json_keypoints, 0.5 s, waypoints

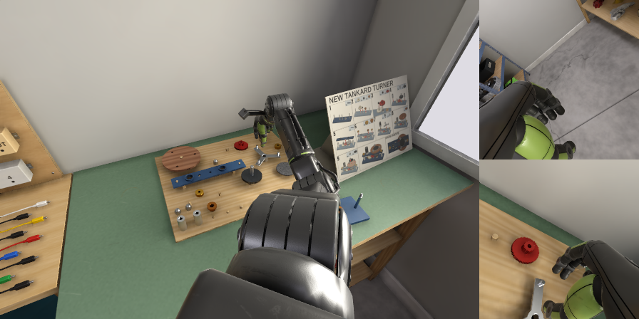R 225 -797 78, 0 -1 -100, 52 -85 1, 39, tips 14 20 125, 24 74 125, 7 74 125, -10 40 66, -21 39 60. L 221 532 285, 1 1 -100, -71 -71 -1, 41, tips 15 -19 124, 21 -75 125, 4 -75 125, -13 -75 121, -28 -76 109. Base. Head -70 40. Camera 48 -81 594, 26 -72 -64, -94 -34 0
{"right": {"points": [225.4, -796.1, 198.3, 209.6, -771.9, 78.1, 240.6, -822.6, 78.5], "thumb": [14.4, 19.5, 124.5], "index": [23.7, 74.2, 125.1], "middle": [6.5, 73.6, 125.2], "ring": [-9.8, 40.4, 65.8], "little": [-21.0, 38.7, 59.5]}, "left": {"points": [220.7, 531.0, 404.8, 200.0, 510.3, 284.6, 242.8, 553.1, 285.1], "thumb": [15.2, -19.1, 124.1], "index": [20.8, -74.6, 125.2], "middle": [3.9, -74.7, 124.7], "ring": [-12.7, -74.8, 121.4], "little": [-28.0, -76.5, 109.0]}, "base": [0.0, 0.0, 0.000], "head": [-1.220, 0.698]}

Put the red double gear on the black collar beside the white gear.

{"right": {"points": [310.6, -820.0, 182.9, 296.9, -794.3, 62.7, 322.9, -848.0, 63.1], "thumb": [14.5, 19.6, 124.6], "middle": [6.6, 73.6, 125.3], "ring": [-9.9, 40.4, 65.9], "little": [-20.6, 38.7, 59.4]}, "left": {"points": [222.1, 530.9, 404.6, 201.5, 510.2, 284.3, 244.2, 552.9, 284.9], "thumb": [15.2, -19.2, 124.1], "index": [21.1, -74.8, 125.0], "ring": [-12.5, -74.6, 121.1], "little": [-27.9, -76.5, 109.0]}, "base": [-0.1, -0.1, 0.000]}
